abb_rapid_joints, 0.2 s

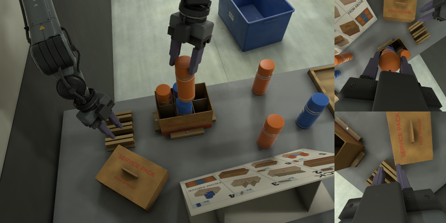R joints 77 38 -97 56 -55 11 59, 650 -308 145, 21 27 -94, 78 -62 0, 30. L joints 100 5 -103 74 -61 4 117, 597 -71 321, 26 -26 -93, -71 -71 0, 50. Torso joints 578. Base. Camera 1050 -126 819, -54 -1 -84, 14 98 -10
T_ROB_R: MoveAbsJ [77.3,37.5,-97.2,55.6,-55.1,10.9,58.7], vmax, fine, tool0;
T_ROB_R: g_MoveTo 30.2;
T_ROB_L: MoveAbsJ [100.1,5.2,-103.3,73.7,-61.0,4.0,116.5], vmax, fine, tool0;
T_ROB_L: g_MoveTo 50.5;
Set_torso [578.1];
Set_base [0.0,0.0,0.0];

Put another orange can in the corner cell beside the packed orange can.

T_ROB_R: MoveAbsJ [77.3,37.5,-97.1,55.7,-55.1,10.8,58.7], vmax, fine, tool0;
T_ROB_L: MoveAbsJ [100.2,-2.9,-104.0,65.4,-60.8,5.9,117.1], vmax, fine, tool0;
T_ROB_L: g_MoveTo 40.7;
Set_base [-0.1,0.0,0.0];
